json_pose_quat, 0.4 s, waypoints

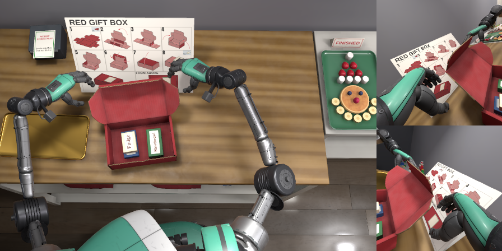R 632 -174 1010, 4 46 -88, 75 57 34, 55, tips 15 11 124, 21 82 126, 4 82 126, -13 83 121, -27 85 109. L 636 139 1013, 3 -47 -88, -75 58 -33, 56, tips 15 -11 125, 21 -82 126, 4 -83 125, -13 -82 122, -27 -85 110. Base. Camera 101 -121 2164, 31 -5 -95, -15 -99 0
{"right": {"position": [0.632, -0.174, 1.010], "rotation": [0.080, -0.402, -0.884, -0.226], "gripper": 0.055, "thumb": [0.015, 0.011, 0.124], "index": [0.021, 0.082, 0.126], "middle": [0.004, 0.082, 0.126], "ring": [-0.013, 0.083, 0.121], "little": [-0.027, 0.085, 0.109]}, "left": {"position": [0.636, 0.139, 1.013], "rotation": [0.087, 0.400, -0.884, 0.226], "gripper": 0.056, "thumb": [0.015, -0.011, 0.125], "index": [0.021, -0.082, 0.126], "middle": [0.004, -0.083, 0.125], "ring": [-0.013, -0.082, 0.122], "little": [-0.027, -0.085, 0.110]}, "base": [0.000, 0.000, 0.000]}

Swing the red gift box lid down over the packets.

{"right": {"position": [0.634, -0.132, 1.005], "rotation": [0.096, -0.416, -0.874, -0.231], "index": [0.021, 0.081, 0.126], "middle": [0.004, 0.081, 0.125], "ring": [-0.012, 0.083, 0.121]}, "left": {"position": [0.638, 0.096, 1.008], "rotation": [0.099, 0.411, -0.877, 0.230], "middle": [0.004, -0.082, 0.125], "ring": [-0.013, -0.083, 0.122]}}
